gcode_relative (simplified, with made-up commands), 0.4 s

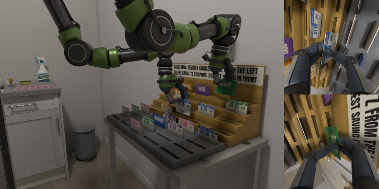R 714 -143 191, 57 15 -81, 82 -9 56, 0, tips 0 6 135, 12 18 146, -12 18 146. L 575 -37 104, 53 -14 -84, -85 -9 -52, 0, tips 0 -8 136, 12 -21 146, -12 -21 146. Base. Camera 23 -637 305, 50 84 -20, 86 -51 -1

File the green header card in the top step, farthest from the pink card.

T1 G91 G1 X23.4 Y-38.3 Z-20.9 A0.1 B-0.5 C-0.1 S0.0
T2 G91 G1 X27.2 Y-37.1 Z-23.1
